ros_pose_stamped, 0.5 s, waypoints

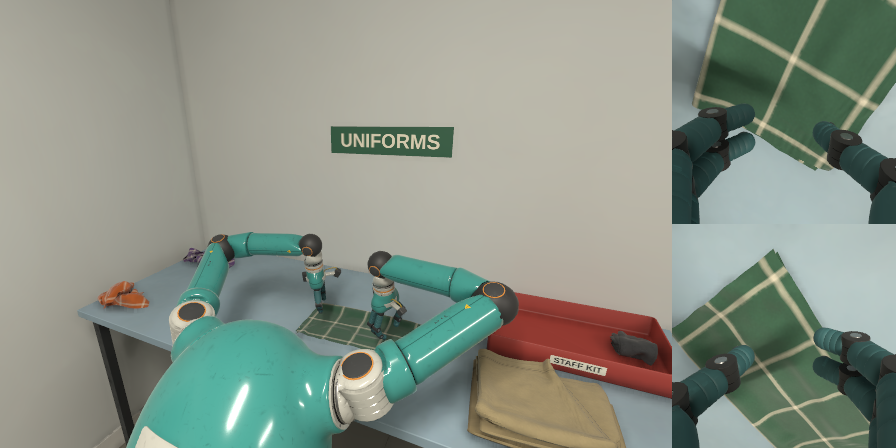R 466 -156 91, 23 -3 -97, -85 47 -22, 43, tips 0 -31 146, 12 29 147, -12 29 146. L 510 102 88, 22 2 -98, -86 -47 -20, 42, tips 0 30 146, 12 -29 147, -12 -29 146. Base. Camera -437 -462 735, 84 44 -32, 46 -89 -3
right_pose: {position: {x: 0.4657, y: -0.1563, z: 0.0913}, orientation: {x: -0.508, y: 0.854, z: -0.072, w: 0.093}}
right_gripper: {position: 0.0426}
right_thumb: {thumb_x: 0.0000, thumb_y: -0.0305, thumb_z: 0.1458}
right_index: {index_x: 0.0115, index_y: 0.0293, index_z: 0.1468}
right_middle: {middle_x: -0.0115, middle_y: 0.0290, middle_z: 0.1463}
left_pose: {position: {x: 0.5103, y: 0.1025, z: 0.0880}, orientation: {x: -0.853, y: 0.510, z: -0.088, w: 0.065}}
left_gripper: {position: 0.0419}
left_thumb: {thumb_x: 0.0000, thumb_y: 0.0300, thumb_z: 0.1456}
left_index: {index_x: 0.0115, index_y: -0.0291, index_z: 0.1468}
left_middle: {middle_x: -0.0115, middle_y: -0.0290, middle_z: 0.1463}
base: {forward: 0.0000, left: 0.0000, turn_left: 0.000}

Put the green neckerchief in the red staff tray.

right_pose: {position: {x: 0.4656, y: -0.0916, z: 0.0912}, orientation: {x: -0.259, y: 0.965, z: -0.019, w: 0.044}}
right_gripper: {position: 0.0428}
right_thumb: {thumb_x: 0.0000, thumb_y: -0.0308, thumb_z: 0.1455}
right_index: {index_x: 0.0115, index_y: 0.0298, index_z: 0.1467}
right_middle: {middle_x: -0.0115, middle_y: 0.0300, middle_z: 0.1462}
left_pose: {position: {x: 0.5708, y: 0.0418, z: 0.0890}, orientation: {x: -0.964, y: 0.262, z: -0.043, w: 0.017}}
left_gripper: {position: 0.0415}
left_thumb: {thumb_x: 0.0000, thumb_y: 0.0306, thumb_z: 0.1454}
left_index: {index_x: 0.0115, index_y: -0.0295, index_z: 0.1466}
left_middle: {middle_x: -0.0115, middle_y: -0.0292, middle_z: 0.1463}
base: {forward: 0.0001, left: 0.0001, turn_left: 0.000}
